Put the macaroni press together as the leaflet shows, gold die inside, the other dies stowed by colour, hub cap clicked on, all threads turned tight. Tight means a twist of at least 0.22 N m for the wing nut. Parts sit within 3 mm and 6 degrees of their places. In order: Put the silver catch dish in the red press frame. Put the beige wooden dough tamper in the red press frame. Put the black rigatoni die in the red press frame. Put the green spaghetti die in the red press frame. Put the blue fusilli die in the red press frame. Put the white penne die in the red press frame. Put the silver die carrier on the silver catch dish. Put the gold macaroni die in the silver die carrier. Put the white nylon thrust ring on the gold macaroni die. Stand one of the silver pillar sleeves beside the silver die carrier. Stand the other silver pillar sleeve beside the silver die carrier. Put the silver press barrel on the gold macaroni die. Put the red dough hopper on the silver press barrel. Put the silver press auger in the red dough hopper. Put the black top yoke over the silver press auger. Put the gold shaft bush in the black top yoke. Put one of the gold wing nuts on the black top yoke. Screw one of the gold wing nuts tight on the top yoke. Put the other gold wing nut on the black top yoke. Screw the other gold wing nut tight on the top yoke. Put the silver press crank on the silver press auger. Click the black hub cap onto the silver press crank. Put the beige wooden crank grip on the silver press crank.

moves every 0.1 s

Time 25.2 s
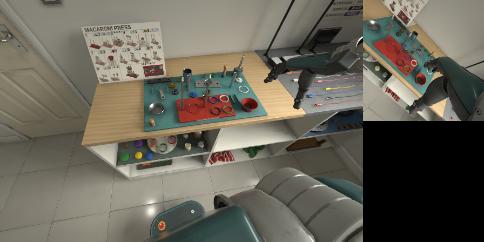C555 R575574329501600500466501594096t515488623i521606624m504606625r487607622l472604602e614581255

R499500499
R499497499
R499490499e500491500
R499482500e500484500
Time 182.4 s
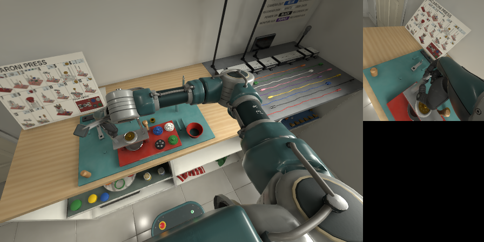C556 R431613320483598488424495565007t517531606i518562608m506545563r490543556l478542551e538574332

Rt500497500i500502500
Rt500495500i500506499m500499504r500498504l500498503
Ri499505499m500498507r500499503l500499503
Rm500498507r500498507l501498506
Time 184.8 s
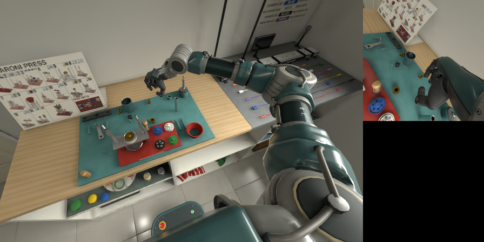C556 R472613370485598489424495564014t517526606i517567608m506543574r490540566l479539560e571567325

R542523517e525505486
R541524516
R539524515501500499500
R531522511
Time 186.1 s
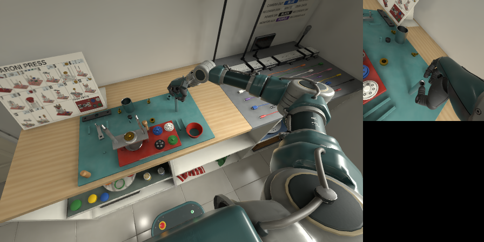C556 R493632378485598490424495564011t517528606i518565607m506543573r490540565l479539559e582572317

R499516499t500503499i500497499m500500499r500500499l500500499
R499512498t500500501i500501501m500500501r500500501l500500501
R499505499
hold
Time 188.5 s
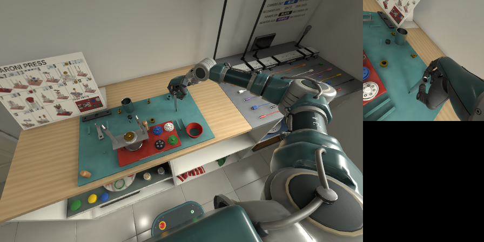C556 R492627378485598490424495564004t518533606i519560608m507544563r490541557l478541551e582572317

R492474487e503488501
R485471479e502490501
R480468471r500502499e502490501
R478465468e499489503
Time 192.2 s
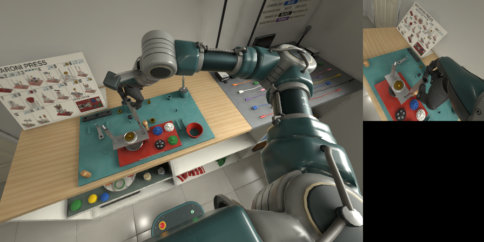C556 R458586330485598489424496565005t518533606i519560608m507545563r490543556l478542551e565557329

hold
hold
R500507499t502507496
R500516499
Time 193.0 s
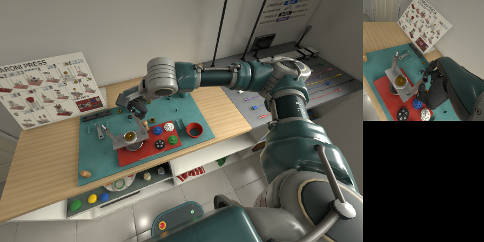C556 R458602330485598489424496565005t519533606i519560608m507545563r490543556l478542551e566563328

R499534498
R499530498
R499521498
R499511498
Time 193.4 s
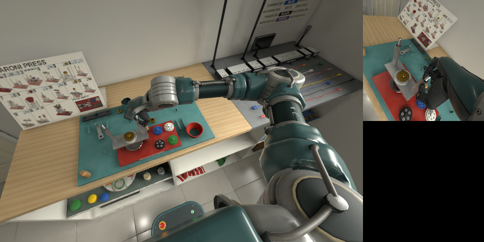C556 R458612330485598489424496565005t519533606i519560608m507545563r490543556l478542551e566569327

R499504498
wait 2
Rt500504498i500496498
Rt500500501i500499500
Rt500499500i500501500
Rt500498500i500502500
Rt500497500i500502500
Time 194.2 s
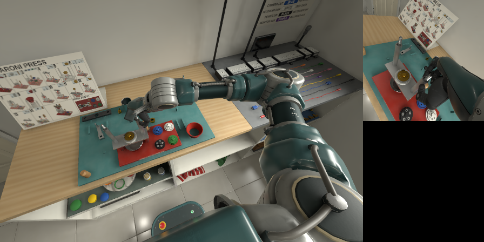C556 R458613330485598489424496565007t519532606i519561608m507545563r490543556l478542551e566570327

Rt500497500i500503500
Rt499495500i499506500m500499504r500498504l500498502
Rt499497500m500499506r500499503l501497503
Rt499498500m500500506r500498507l501498505
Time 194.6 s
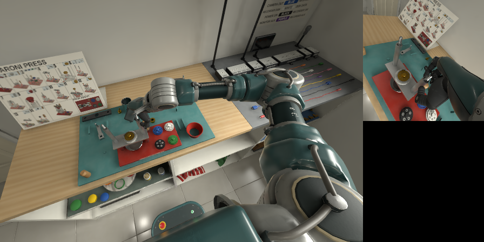C556 R458613330485598489424496565013t518527606i518566608m507544565r490542558l478540552e567570327

Rm500500506r500499504
Rm500500505r500500504
R499499499m500499504r500500502l500500502
R499494499r500500502
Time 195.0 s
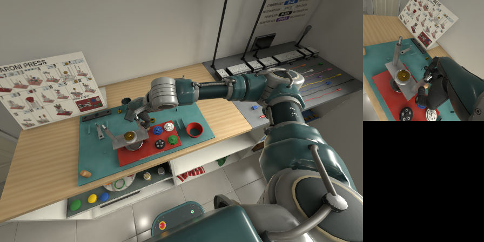C556 R458613330485598489424496565015t518526606i518568608m507544573r490541564l479539557e567570327

R499487498r500500502l500500502
R500482498r500500502l500500502
R500481498r500499501
R499485499r500499501
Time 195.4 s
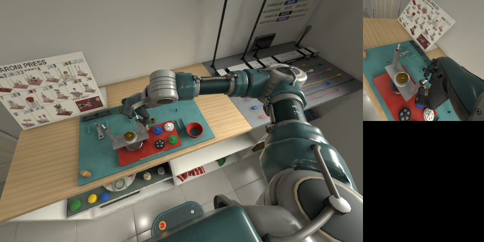C556 R458607330485598489424496565015t518526606i518568608m507543574r490541566l478539559e566567327

R499493499
hold
hold
Rt500500501i499501502m500500501
Rt500494509i499508511m499501512
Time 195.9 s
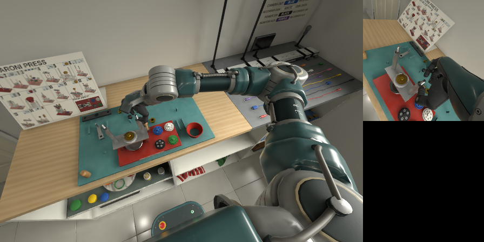C556 R458605330485598489424496565015t518526607i517568609m507543574r490540566l478539560e566566328

Rt500482517i501523517m498510532
Rt500471516i505531513m499539546
Rt499471507i505524504m501559536
Rt498480500i505510500m502544517
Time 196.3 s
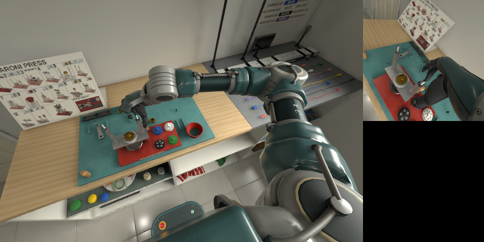C556 R458605330485598489424496565078t517498625i521601626m505579623r490540566l478539560e566566328

Rt498490498i503504499m501525502
Rm500511500
Ri501503499
R499500502t499506501i500494500m500492499
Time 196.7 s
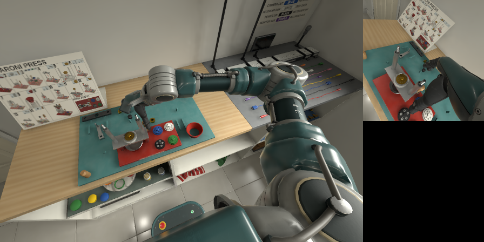C556 R458605330485598489424496565096t516488623i524605625m506606626r490540566l478539560e566566328

R499499510t499511501i500488501m500489499
R498502521501500499500t500512501i500488501m500489500
R498509533502501498500t500512500i500488500m500490500e498497501
R497515541503500497500t500505500i500496500m500495500
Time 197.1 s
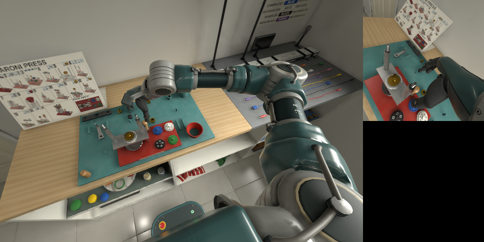C556 R457607339487599490424497565075t515502624i523590626m506592625r490540566l478539560e566566328

R496516546503500497500t500505500i500497500m500495500
R491518546503500497500t500503500m500499500
R485518544503500497500t500508500i500497500m500497500r500500498l500500499
R478519541503500497500t499500500i500501500m500499500r499500500l501500500
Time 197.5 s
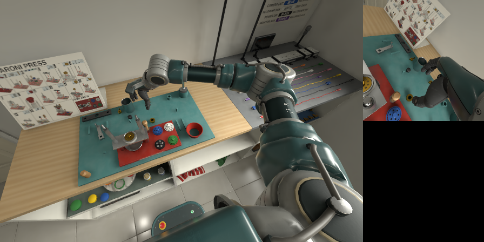C556 R454615359492599493424498565065t515508624i523587626m506588625r490540566l478539559e559567330

R471519537503500497500t500505500i500498500m500496500r500500499e461504508
R464519531504500497500t500499500i500499500m500499500r500500501l500500501
R459517526504501497500
R457517522503501497500t500498500
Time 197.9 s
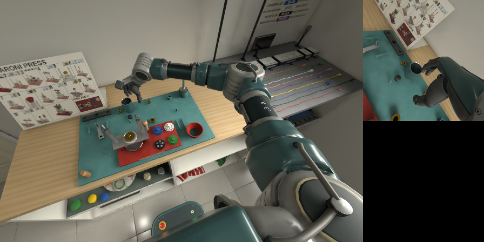C556 R441623373496600496424500565062t515509624i523586626m506586625r490540566l479539560e540569333

R458518520503500497500
R465519515503500498500
R477518509503500499500
R489513504
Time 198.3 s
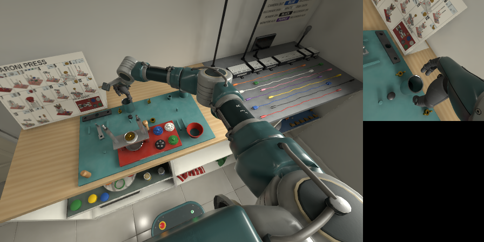C556 R428631381500600498424501565063t515508624i523586626m506586625r490540566l478539560e522573331

R496506500
hold
hold
hold
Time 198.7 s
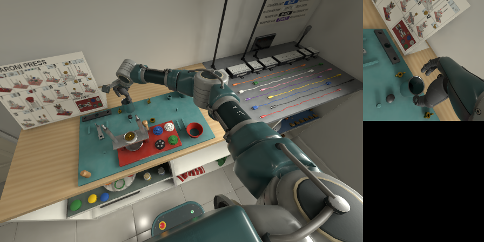C556 R426633381500600499424500565063t515508624i523586626m506586625r490540566l478539560e520573331

hold
R499506498t500501500i500501500m500499500
R500512498t500506500i500498500m500497500r500500499l501500499
R500516498t500501500i500499500m500498500r500500499l501500500
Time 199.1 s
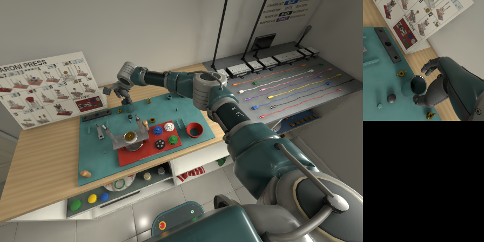C556 R426636381500600499424500565059t515511625i523585626m506584625r490540566l479539559e519575330

R500516498t500503500m500498500e494504498
R499511498t500498500i500499500m501500500r500500501e495502498
R500505499
Rm500501500
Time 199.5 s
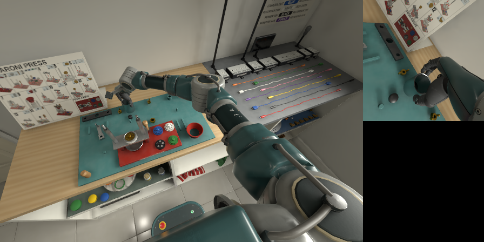C556 R426641381500600499424500565059t515510625i523584626m507584625r490540566l479539560e518576329

hold
Rt500503500i500498500m500497500
Rt500505500i500496500m500495500
Rm500495500
Rt500504500i500496500m500495500
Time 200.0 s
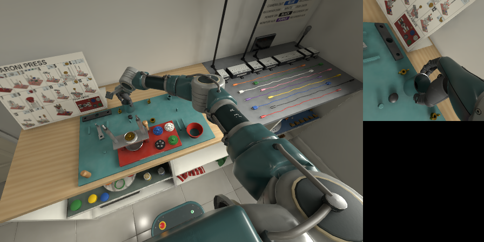C556 R426641381500600499424500565052t515513625i523581626m506580625r490540566l479539560e518577329

Rt500499500i500495500m500495500
Ri500495500m499500500
Rt500501500i500499500m500499500
Rt501511499i500497499m500496499r500500498l500500499
Rt501520497i499492498m500491497r500500497l500500497
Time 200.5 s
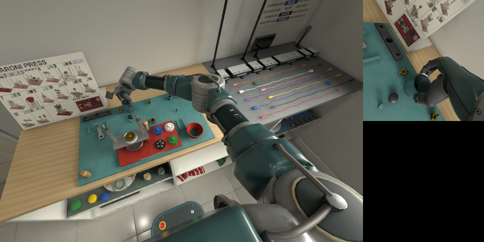C556 R426641381500600499424500565049t515514625i524578625m506578625r490540565l479539559e519576329

Rt502524496i499488498m500488497r500500497
Rr500500497l501500497
Rt501523495i499487498m500487497r500500497l501501497
Rr500500497
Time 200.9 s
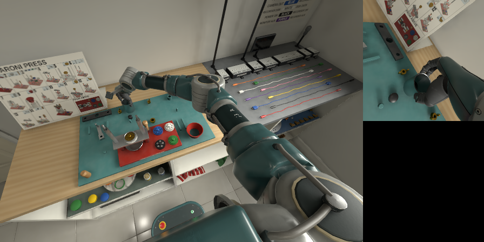C556 R426641381500600499424500565047t515515624i524577625m506577625r490540561l479540555e519577329

Rr500500497l500500498
Rr500500497l500500498
hold
Rr500501498l500501498
hold
hold
Rr499501499l500501499
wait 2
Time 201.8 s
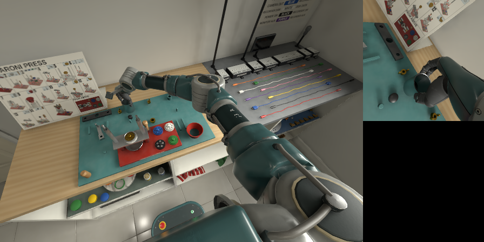C556 R426641381499600499424500565047t515515624i524577625m506577625r490541557l478541551e519577329

R501490495r500502499
R502480491
R505469482
R509465471
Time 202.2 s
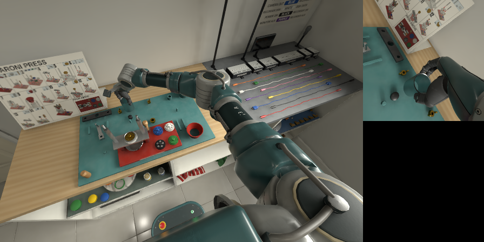C556 R428634377499600499424500565047t515515624i524577625m506577625r490543556l478541551e523574331

R512465462500500499500
R513468457
R513472454e522486504
R514474453e520487503
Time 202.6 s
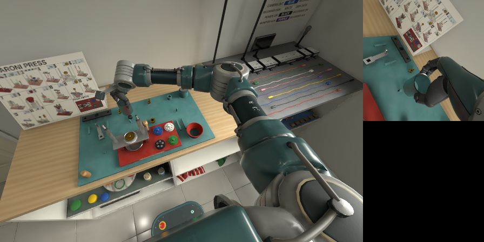C556 R433620361500600500424500565047t515515624i524577625m506577625r490543556l478541551e534568333

R514476452e517489502
R514477452t502524496e514492501
R514478452e511491501
R514480451e508491501
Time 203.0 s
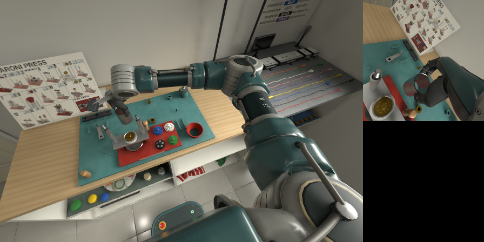C556 R439610341500600500424499565047t515515624i524576625m506577625r490543556l478541551e541564334

R514486453e504496500
R512494458e503499500
R508504472
R504511484
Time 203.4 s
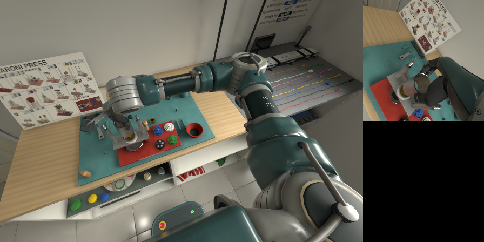C556 R443608325500600501424499565047t515515624i524576625m506576625r490543556l478541551e542563334

R501509493
hold
hold
hold
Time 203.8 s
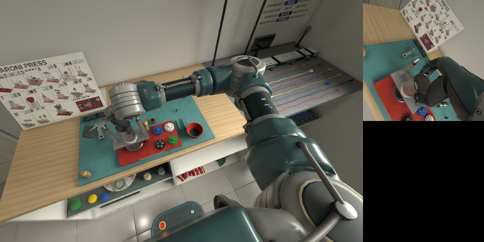C556 R444610324500600500424500565047t515515624i524576625m506576625r490543556l478541551e542565334

hold
R499499499
R499500500
hold
hold
